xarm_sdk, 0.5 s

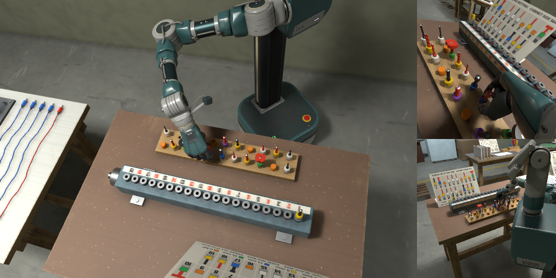R 296 -541 839, 6 23 -97, 96 -26 -1, 15, tips 15 26 125, 15 68 126, 7 43 74, -10 40 66, -21 39 60. Base. Camera 808 -673 1874, -47 13 -87, 49 86 -13
arm.set_servo_cartesian([295.9, -541.0, 839.4, -179.6, -13.9, 74.6])
arm.set_gripper_position(132)
arm.move_thumb(15.0, 25.9, 124.6)
arm.move_index(15.4, 68.2, 125.7)
arm.move_middle(6.6, 43.4, 73.8)
arm.move_ring(-9.7, 40.2, 66.2)
arm.move_little(-21.4, 38.8, 59.7)
base.move(0.0, 0.0, 0.0)

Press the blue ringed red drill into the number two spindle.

arm.set_servo_cartesian([295.1, -541.0, 834.4, -179.7, -13.8, 74.6])
arm.set_gripper_position(52)
arm.move_thumb(15.0, 31.9, 124.6)
arm.move_index(15.4, 62.2, 125.7)
arm.move_middle(6.5, 43.5, 73.5)
arm.move_ring(-9.8, 39.9, 65.7)
arm.move_little(-21.2, 38.7, 59.7)
base.move(0.1, 0.0, 0.0)
